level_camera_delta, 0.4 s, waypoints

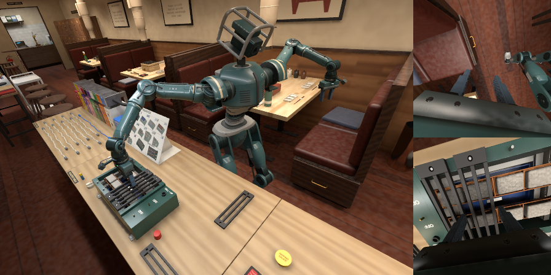R -443 676 728, -1 100 0, -72 0 69, 71. L 723 575 1255, 0 100 1, -96 0 -29, 52. Base. Camera 814, -5 54 84, 100 9 0

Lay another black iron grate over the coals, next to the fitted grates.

R635484474500500500505 L500500500 B500500500
